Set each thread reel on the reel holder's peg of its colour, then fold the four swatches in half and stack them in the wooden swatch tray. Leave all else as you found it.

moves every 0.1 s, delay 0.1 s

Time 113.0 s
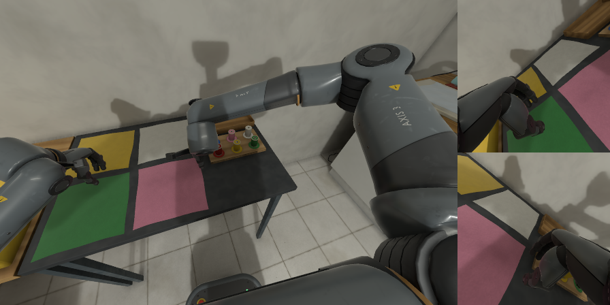C548 R474620348500600500474500597039t517519624i526575625m506575625r487540567e562533322 L398610326500600500527500404040t516481623i526425625m506425625r487460567e381585217 E488548

R493510489500499500500 L531521498
R494510489 L531521498
R494510489500499500500 L532521498500499500500
R493510489500498500500 L532521497
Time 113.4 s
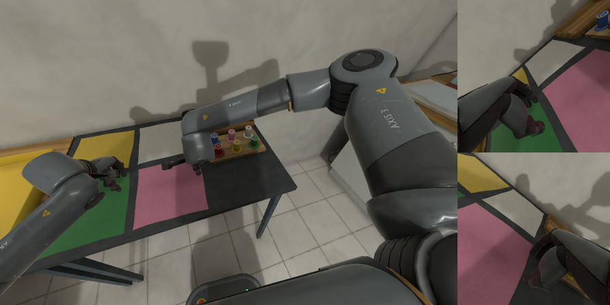C548 R471624343500600500473500596039t517519624i526575625m506575625r487540567e558535323 L411619325500600500528500404040t516481623i526425625m506425625r487460567e384590218 E488548

R494509491 L528518498
R495506493 L521514499
R497504495 L513509499
L506504499
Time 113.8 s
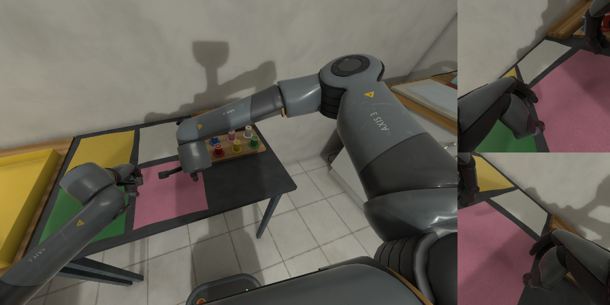C548 R468628339500600500471500596039t517519624i526575625m506575625r487540567e555538324 L422626324500600500529500404040t516481623i526425625m506425625r487460567e388596221 E488548

R500500500
L500500500
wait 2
R500503500 L500503500
R500507500 L500507501
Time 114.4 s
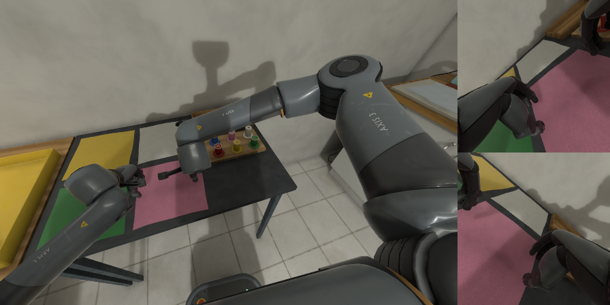C548 R468628339500600500471500596039t517519624i526575625m506575625r487540567e554538324 L423627324500600500529500404040t516481623i526425625m506425625r487460567e388597221 E488548

R500511500 L500510501
R500513500 L500511501e500500500
R500514500 L500512501
R500514500501499501500 L499512502
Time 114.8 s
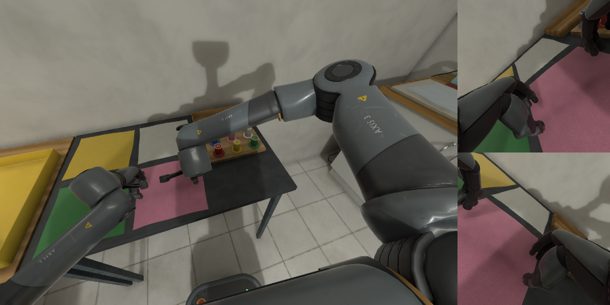C548 R468632339500600500471500596039t517519624i526575625m506575625r487540567e553540324 L423631325500600500529500404040t516481623i526425625m506425625r487460567e389597221 E488548

R500511500 L500510501
R500508500500500500500 L500507501
L500504500
hold
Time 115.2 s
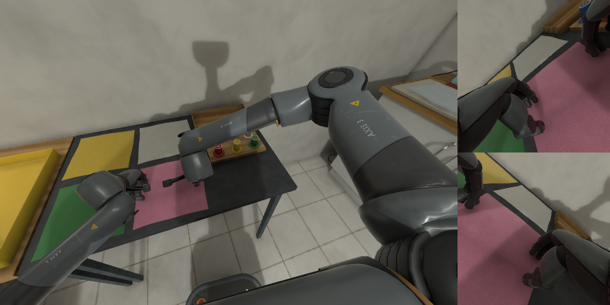C548 R468637339500600500471500596039t517519624i526575625m506575625r487540567e552543324 L422635325500600500529500404040t516481623i526425625m506425625r487460567e389598221 E488548

hold
hold
R501501500
R500502500 L500502500
R500503500 L500503500
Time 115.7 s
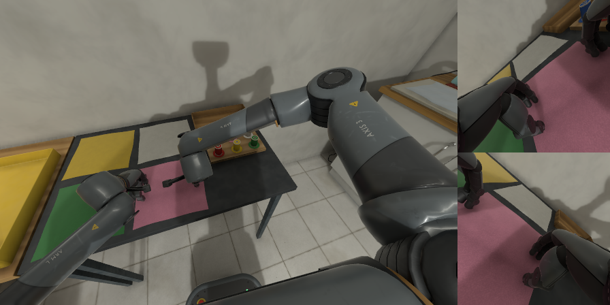C548 R468637339500600500471500596039t517519624i526575625m506575625r487540567e552543324 L422635325500600500529500404040t516481623i526425625m506425625r487460567e389598220 E488548

R500503500 L500504500
R500503500 L500503500
R500503500 L500503500
R501504500 L500503500
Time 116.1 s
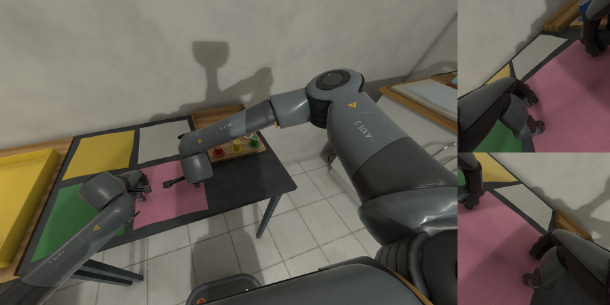C548 R468638339500600500471500596039t516519624i526575625m506575625r487540567e552544324 L422637326500600500529500404040t516481623i526425625m506425625r487460567e390599220 E488548

Ri500501500 L500504500
L500504500
R500503500 L500505500
Li500499500
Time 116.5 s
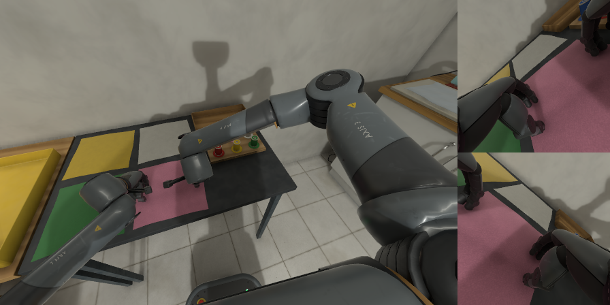C548 R468638340499600500471500596039t517519624i526575625m506575625r487540567e552544325 L422637326500600501529501404040t516481623i526425625m506425625r487460567e390599220 E488548

Rt501499500
hold
Li500499500
Lt501500500
Rt500504500i500495500m500495500 Lt500495500i500505500m500505500
L500504500
R500504500t500505500m500495500 Lm500505500
Ri500495500m500495500 L500504499t500496500i499506500m500505500
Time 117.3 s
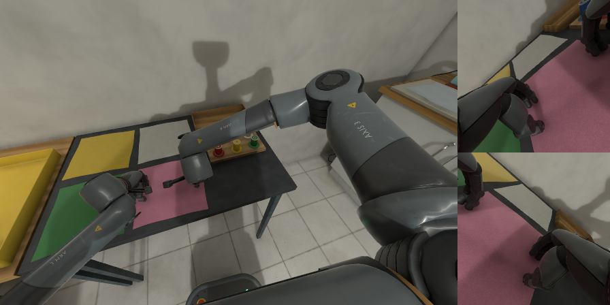C548 R468638340500600500471500596037t516519624i526572625m506573625r487540567e552544325 L422637326500600501529501404036t516479623i526426625m506427625r487460567e390599220 E488548

R501503500t501501500i500495500m500495500 Lt500496500i500501500m500505500
Ri500495500m500494500 Lt500496500m500505500
Ri499494500m500494500 L500504499t500496500m500505500
R501504500i499494500m500494500 Lt500495500m500505500
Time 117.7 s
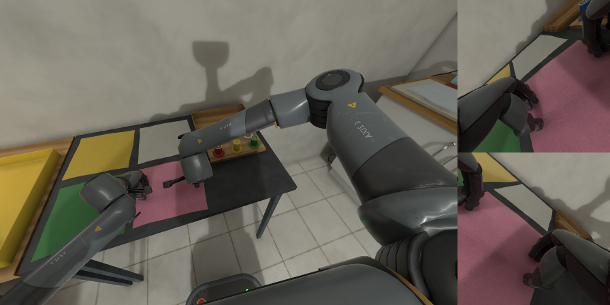C548 R468638340499600500471500596033t516519624i525568625m506569625r487540567e552544325 L422637326500600501529501404029t516476624i526426625m506433625r487460567e390599220 E488548

Ri499494500m500499500 Lm500505500
Ri499493499m500500499 Lt500495500m500506500
Ri499492499 Lt501494500m500506500
Rt500504500i500496499m500497499 Lt501494499m500501499
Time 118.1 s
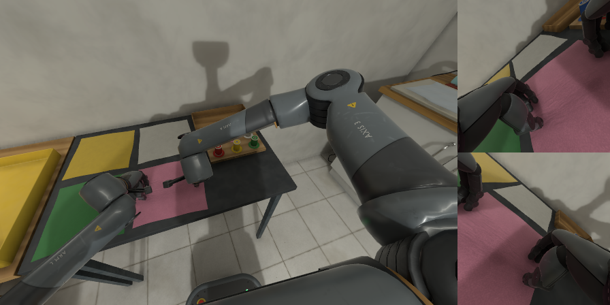C548 R468638340499600501471499596030t517519624i525564626m506567625r487540567e552544325 L422637326500600501529501404025t516473624i526427625m506437625r487460567e390599220 E488548

Rt500508499i500494498m500495499r500500498 L500504499t500493500
Rt501512498i499492497m500493498r500500497
Rt501510498 Lt501496499i500503499m500503499
Rt501508498i499493498m500496499r500500497 Lt501492497i499506499m500506499r500500498
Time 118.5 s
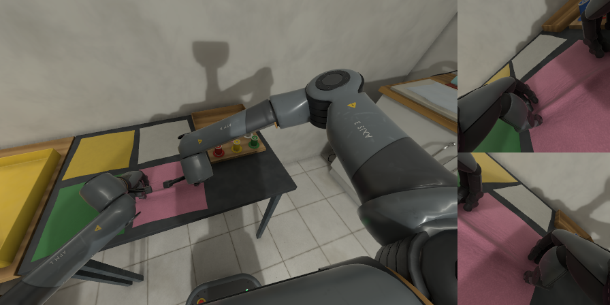C548 R468638340499600501471499596020t517525623i525560625m506562624r487541565e552544325 L423637326500600501529501404019t516468624i526427625m506438624r487460567e390599221 E488548

Rt501507499r500500497 Lt502490496i499507499m500508498r500500497
Rr500500497
Ri500497500m500498500r500500497 Lr500500497
Rt500505499i500497500m500498500r500500497 L499503499499499500500t500498500r500500497
